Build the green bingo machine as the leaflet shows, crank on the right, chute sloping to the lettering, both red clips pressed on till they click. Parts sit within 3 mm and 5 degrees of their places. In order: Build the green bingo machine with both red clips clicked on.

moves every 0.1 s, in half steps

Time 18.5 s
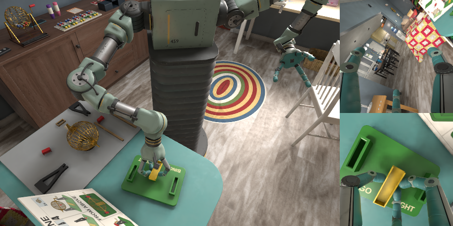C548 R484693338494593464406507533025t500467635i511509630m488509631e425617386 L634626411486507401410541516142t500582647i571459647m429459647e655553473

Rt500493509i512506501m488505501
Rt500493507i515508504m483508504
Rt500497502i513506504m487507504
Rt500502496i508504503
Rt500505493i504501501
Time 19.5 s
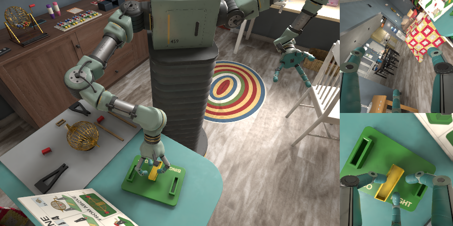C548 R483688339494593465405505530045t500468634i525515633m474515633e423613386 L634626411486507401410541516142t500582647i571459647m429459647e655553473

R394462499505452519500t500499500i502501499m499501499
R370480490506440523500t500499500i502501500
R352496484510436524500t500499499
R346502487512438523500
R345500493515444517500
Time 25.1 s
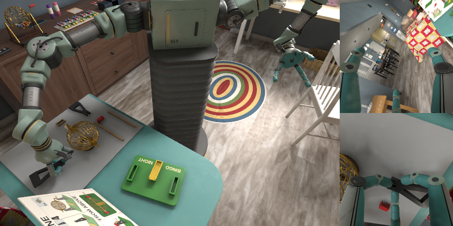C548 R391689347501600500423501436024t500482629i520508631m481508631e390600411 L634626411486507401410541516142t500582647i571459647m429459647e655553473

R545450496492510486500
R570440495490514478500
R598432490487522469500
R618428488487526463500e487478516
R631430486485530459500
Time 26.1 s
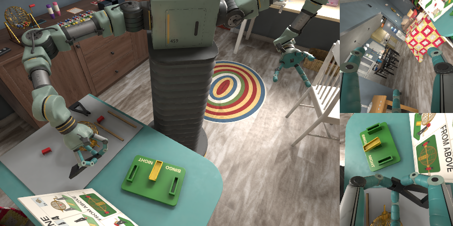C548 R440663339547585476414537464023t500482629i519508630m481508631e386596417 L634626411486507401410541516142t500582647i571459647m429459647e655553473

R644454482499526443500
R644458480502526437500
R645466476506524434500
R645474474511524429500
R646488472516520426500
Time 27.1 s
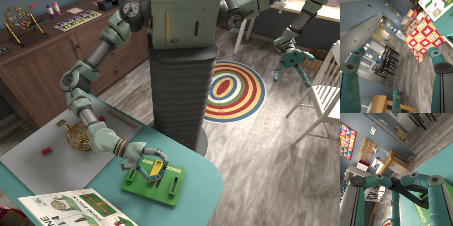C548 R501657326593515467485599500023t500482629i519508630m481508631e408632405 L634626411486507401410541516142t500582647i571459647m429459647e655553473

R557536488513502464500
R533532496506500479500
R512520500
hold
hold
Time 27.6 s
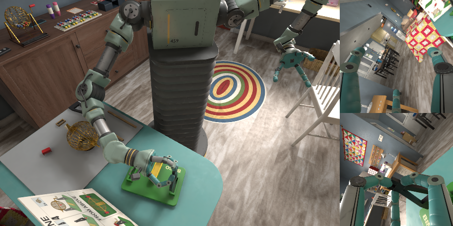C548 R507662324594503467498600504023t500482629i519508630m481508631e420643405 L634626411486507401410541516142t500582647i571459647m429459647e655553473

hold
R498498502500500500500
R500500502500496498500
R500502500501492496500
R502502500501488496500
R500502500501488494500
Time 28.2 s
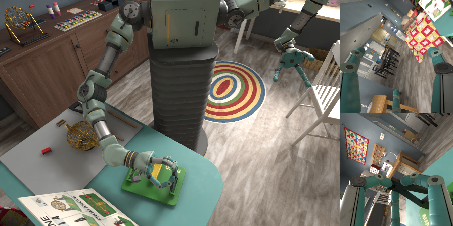C548 R507663324596502472499600504023t500482629i519508630m481508631e422643403 L634626411486507401410541516142t500582647i571459647m429459647e655553473

R500504502501490496500
R497508504
R499510504
R497512504
R498512502
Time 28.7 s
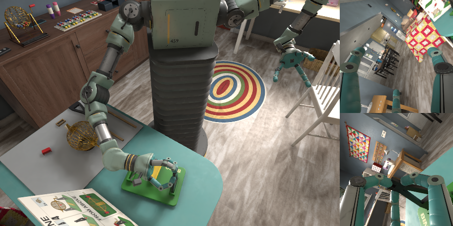C548 R507666325597501475501600504023t500482629i519508630m481508631e425644402 L634626411486507401410541516142t500582647i571459647m429459647e655553473

R498512502
R498512502
R498512502
R500510502
R498510502
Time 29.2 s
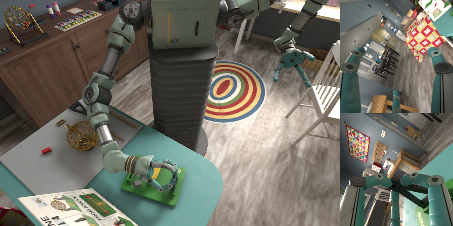C548 R507669324597500475501600505023t500482629i519508630m481508631e427645402 L634626411486507401410541516142t500582647i571459647m429459647e655553473

R498510502
R498510502
R498506502
hold
hold
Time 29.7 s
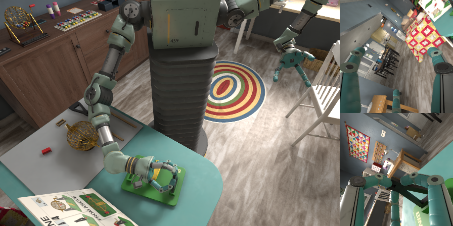C548 R508670324597500475501600504023t500482629i519507630m481507631e428645401 L634626411486507401410541516142t500582647i571459647m429459647e655553473

R498498502
hold
hold
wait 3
Rt500502499i490498495m510497494
R498496502t500498501i495500498m506500497
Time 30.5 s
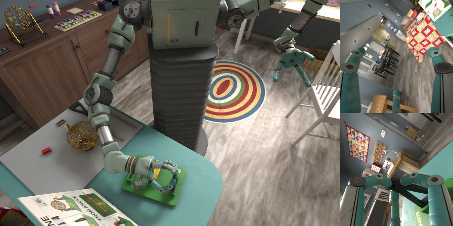C548 R508670324597501475501600504023t500482629i519507630m481507631e428645402 L634626411486507401410541516142t500582647i571459647m429459647e655553473

R498494502t500492504i503505501m498504500
Rt500488505i508508503m493507502
Rt500488504i508508502m492508502
Rt500494500m493507501
Rm497503500
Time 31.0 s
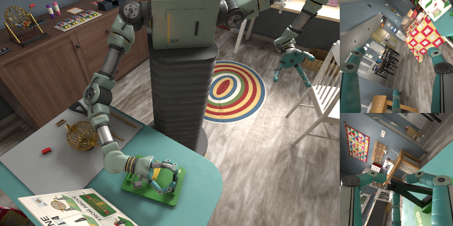C548 R507670324597501475500600504046t500469633i527515632m473515633e427645402 L634626411486507401410541516142t500582647i571459647m429459647e655553473

Rt500501499i500501500
hold
hold
hold
R497496504
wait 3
R480496508t500499500i501500500
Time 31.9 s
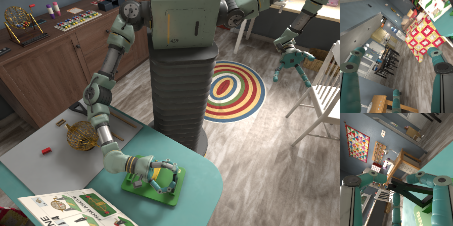C548 R507670324597501475501600504045t500470633i526516632m473516632e427645402 L634626411486507401410541516142t500582647i571459647m429459647e655553473

R461494515499500504500
R430488528500498512500
R409478542498496520500
R387468560500494535500
R376458576499490547500
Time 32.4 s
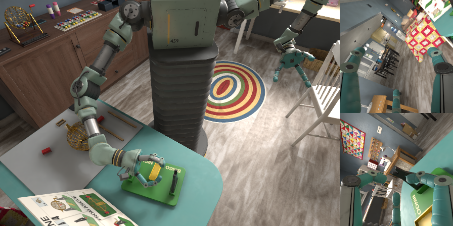C548 R496668329597508476493600504046t500469633i527516633m473516632e412639408 L634626411485507401410541516142t500582647i571459647m429459647e655553473

R374448588501486559500
R377444593502482565500
R382442598503478572500
R384442598504474574500
R385448603506472574500
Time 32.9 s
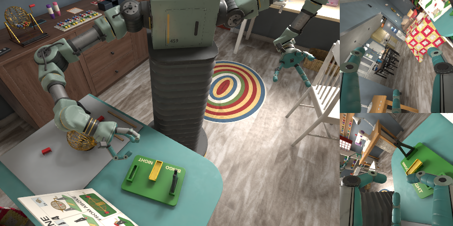C548 R467658351583555489445583501046t500469633i527516633m473516632e387610419 L634626411486507401410541516142t500582647i571459647m429459647e655553473

R387456605506470574500
R386470609509468573500
R388482609509468571500
R390496612509468569500
R391506612510468567500
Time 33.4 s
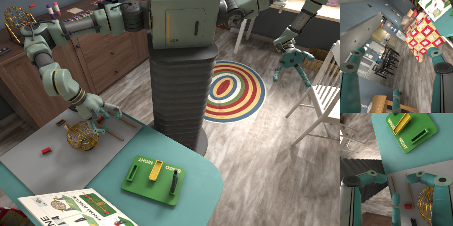C548 R442653375544589507411545489046t500469633i527516633m473516632e379595431 L634626411486507401410541516142t500582647i571459647m429459647e655553473

R395518615510468565500
R397530613513468563500
R399542613513470559500
R400552611514472556500
R402562608513474551500
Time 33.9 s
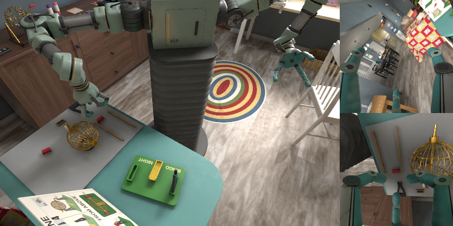C548 R419660400498598520405504470046t500469633i527516633m473516632e375592441 L634626411486507401410541516142t500582647i571459647m429459647e655553473

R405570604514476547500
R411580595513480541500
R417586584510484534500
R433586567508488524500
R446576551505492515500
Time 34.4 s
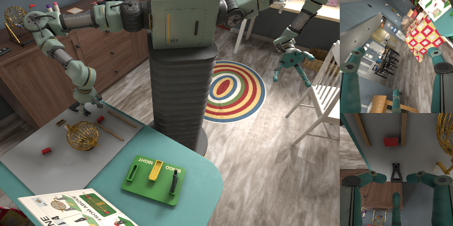C548 R400678420468591526412481456046t500469633i527516633m473516632e373594449 L634626411486507401410541516142t500582647i571459647m429459647e655553473

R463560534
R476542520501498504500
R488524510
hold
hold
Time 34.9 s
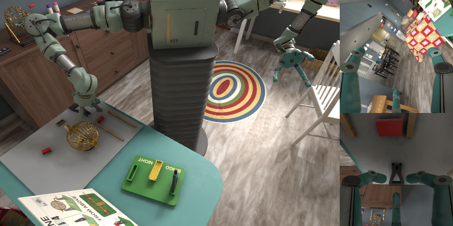C548 R395687425464589527414479454046t500469633i527516633m473516632e373596449 L634626411486507401410541516142t500582647i571459647m429459647e655553473

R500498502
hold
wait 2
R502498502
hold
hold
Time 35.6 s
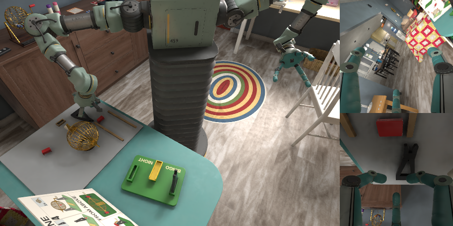C548 R395687425464589527414479454046t500469633i527516633m473516632e373596449 L634626411486507401410541516142t500582647i571459647m429459647e655553473

hold
R499502494498500500500
R499506486496498497500
R499512471493498495500
R501516464493498495500
R505526462493500495500
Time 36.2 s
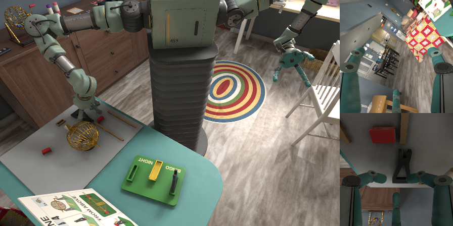C548 R395689421465591524414479454046t500469633i527516633m473516632e374596448 L634626411486507401410541516142t500582647i571459647m429459647e655553473

R511532465494500497500
R513536476
R513536484e511516461
R509530494498498500500
R507520495
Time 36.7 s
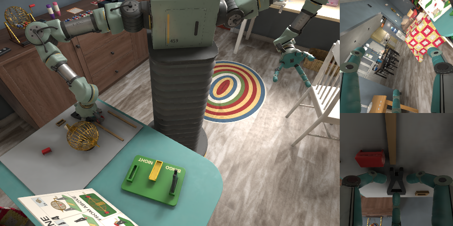C548 R397696416466592522413479455046t500469633i527516633m473516632e376600440 L634626411486507401410541516142t500582647i571459647m429459647e655553473

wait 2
R500500502
hold
Rt500498501
Rt500502501i496498500m503498500
R500500502t500510501i490494500m510494500
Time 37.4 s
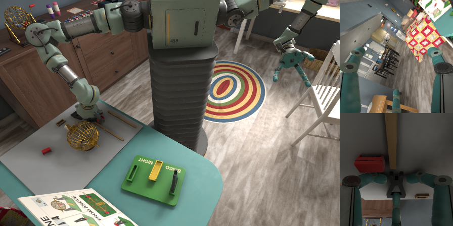C548 R398698415467592521414479454046t500470632i527516633m473516632e376600440 L634626411486507401410541516142t500582647i571459647m429459647e655553473

R500502502i490494500m510494500
Rt500512500i490494500m510494500
Rt500499499i499499499m501500499
R498500502t500501497i495495495m503498496
Rt500504495i490492491m506497494
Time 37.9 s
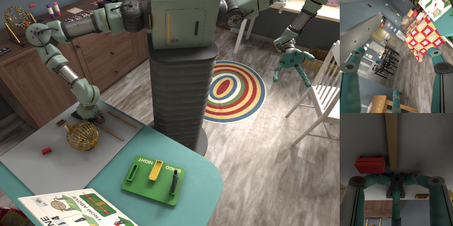C548 R398698415466592521414479454027t500478632i519512633m483510631e376601439 L634626411486507401410541516142t500582647i571459647m429459647e655553473

Ri491493493
Rt500503499i496495497m501500500
R500490502t500502499i500494498m497502502
R500482502i500494499
R500470502
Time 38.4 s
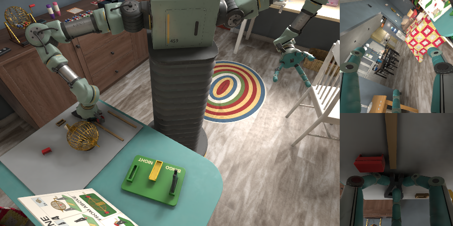C548 R398697415466592521414479454025t500477632i518512632m486509629e376600440 L634626411486507401410541516142t500582647i571459647m429459647e655553473

R500460502t500505498i496494498m501499500
R500450502
R500444500
R500448502
R500456500
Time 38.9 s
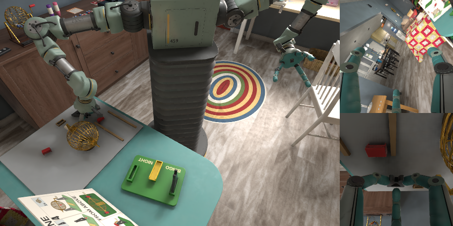C548 R398689415467592521414479454024t500477632i519511633m487508629e374597445 L634626411486507401410541516142t500582647i571459647m429459647e655553473

R500468502
R500476502
R500486502
hold
hold
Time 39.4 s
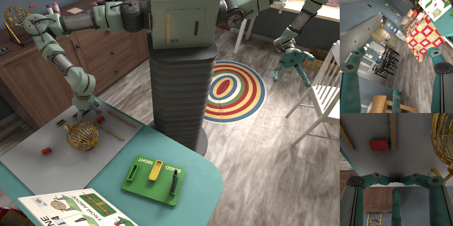C548 R398683415466592521414479454024t500477632i519511633m487508629e374595447 L634626411486507401410541516142t500582647i571459647m429459647e655553473

hold
R500492502496500491500
R499484504489500482500
R497470504478500465500
R499460506468500453500t500505498i495493496
R503442505458500439500i494493496m501499500
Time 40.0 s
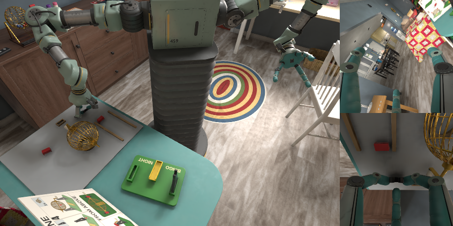C548 R398680415482598511411489456024t500477632i519511633m487508629e372591460 L634626411486507401410541516142t500582647i571459647m429459647e655553473

R516428501454498432500t500506498i493492495m502499500e508480674
R549414487458488433500t500507497i492491494m503498499
R587412472467478439500t500509496i491490493m504498498
R617422453477468449500t500509495i490489492m504498497
R628436438485466459500t500510494i489488491m504498497
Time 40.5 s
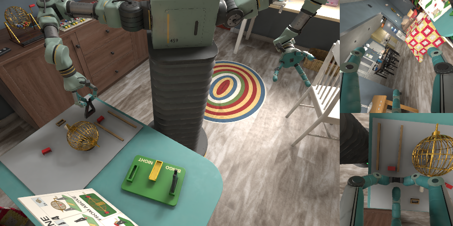C548 R411663410527595485417515447020t500478633i518512633m491505627e374589483 L634626412486507401410541516142t500582647i571459647m429459647e655553473

R623456419487470469500
R614470403490476476500
R603482387493484482500
R594490377494490487500
R587498370496494491500i492486491
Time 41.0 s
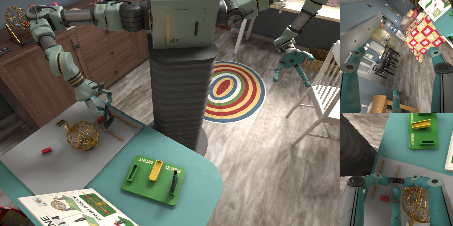C548 R436657388546587485431525432018t500478633i516513632m493504626e372591456 L634626411486507401410541516142t500582647i571459647m429459647e655553473

R584504367t500509495i493486492m499501501e537502338
R580508365497498495500i492485491m500500501e548498344
R576510364t500510494
R572514367496500497500
R568518376496500497500m500500499
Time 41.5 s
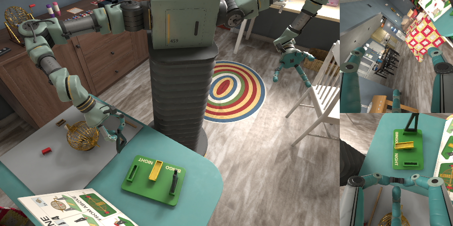C548 R451658361549586485433526430018t500478633i517513632m493504626e382592423 L634626411486507401410541516142t500582647i571459647m429459647e655553473

R559522393
R546526415
R531526443
R516526466i493484491
R507518485t500509495i494485493m499500501
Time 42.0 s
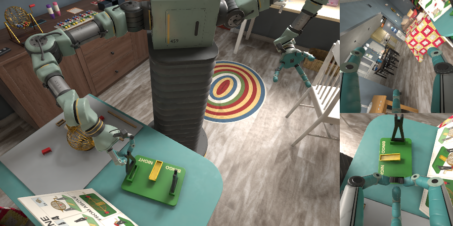C548 R462665340550585484434526430018t500478633i517513632m493504625e394596406 L634626411486507401410541516142t500582647i571459647m429459647e655553473

R501508496498500500500t500506497i497489496m496502504
Rt500504498i498492497m494503505
R499498504498500500500t500505497m495503503
hold
hold
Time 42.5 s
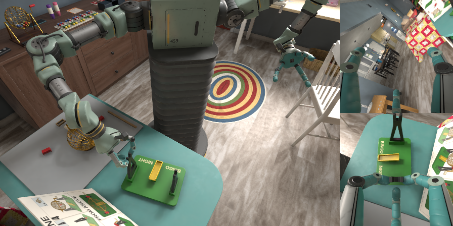C548 R463666340550585483434526430023t500478633i519511633m487507630e394597406 L634626411486507401410541516142t500582647i571459647m429459647e655553473

hold
R496500501500502500500
R495502503502502498500
R495506503
R497508504
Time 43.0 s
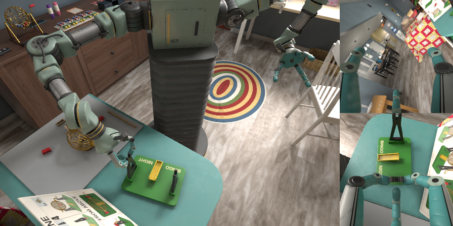C548 R462667340551585483433526431024t500478633i519511633m487507630e394597406 L634626411486507401410541516142t500582647i571459647m429459647e655553473

R498510502
R500512502
R500512502
R500512502
R498510502
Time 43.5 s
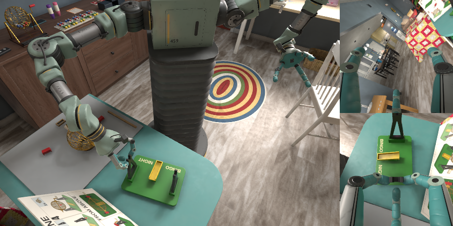C548 R462670340551585484433527431024t500478633i519511633m487507630e394599406 L634626411486507401410541516142t500582647i571459647m429459647e655553473

R498510502
R498510502
R500512502
R500512502
R500512502
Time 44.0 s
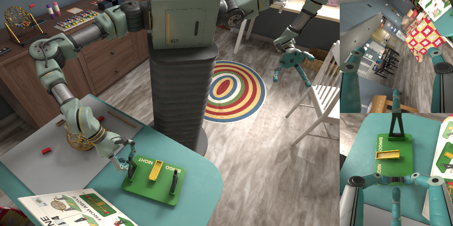C548 R462673340551585484433527431024t500478633i519511633m487507630e395600405 L634626411486507401410541516142t500582647i571459647m429459647e655553473

hold
Rt500506497i493492495m501499499
Rt500507497i492492494m503499499
Rt500508496i490491493m504498498
Rt500509495i489490492m504498497
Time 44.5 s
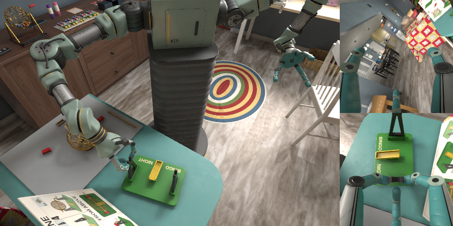C548 R462673340551584484433527431022t500477633i520511633m489506629e395601405 L634626411486507401410541516142t500582647i571459647m429459647e655553473

Rt500507496i491492494m502498498
Rt500502499i497497498m499500500
R498500502t500499500i501500500m497502502
R498498502t500498500i502501500m496503502
Rt500496500i504502500m495503501
R500494502t500495500i504502500m495503501
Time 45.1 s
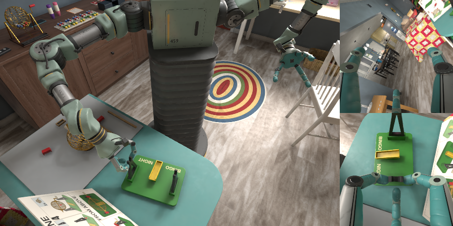C548 R462674340551585484433527431028t500474633i522512633m487508629e395601405 L634626411486507401410541516142t500582647i571459647m429459647e655553473

Rt500493500i505503500m489506502
Rt500496500m489506503
Rt500499500m491505503
hold
hold
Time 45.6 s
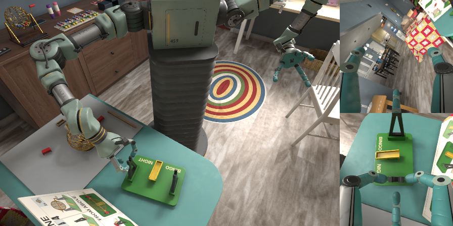C548 R462673340551585484433527431043t500470633i526514633m475514632e395600405 L634626411486507401410541516142t500582647i571459647m429459647e655553473

R489486504500500502500t500497502i505503504m494503505
R475472503499502504500t500493508i512507513m487507514
R449456501500506508500t500479514i514509512m485509512
R426448494501512514500t500474511i520512508m480512508
R399448483501518525500t500471505i523514503m477514503e483450515
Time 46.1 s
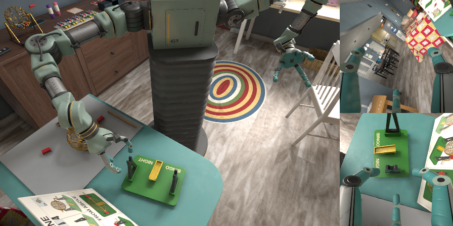C548 R453666339545587482429523434088t500447647i545526646m456526646e392596408 L634626411486507401410541516142t500582647i571459647m429459647e655553473

R379454473500524535500t500474500i526515501m474515501
R365464462499530540500t500478500i521512501m479512501
R361472460498534544500i514508499m486508499
R358478467496538544500
R360482486492542543500t500496500
